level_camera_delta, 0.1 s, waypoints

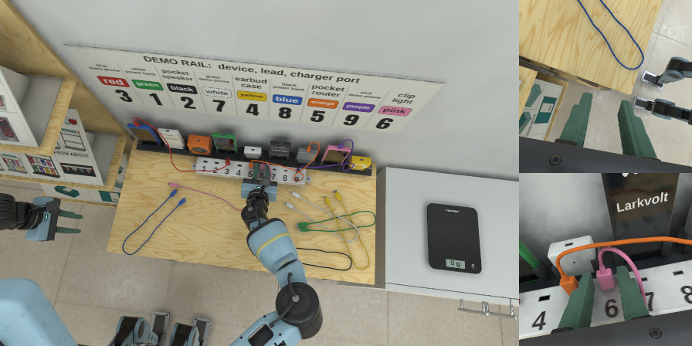R 8 1069 352, 10 45 89, 99 -1 -11, 27. L -532 965 149, 41 91 1, 1 0 -100, 30. Base. Camera 1123, 0 95 30, 100 0 0

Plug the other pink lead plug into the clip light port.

R494488463500501501500 L500500500501500500500 B500501500
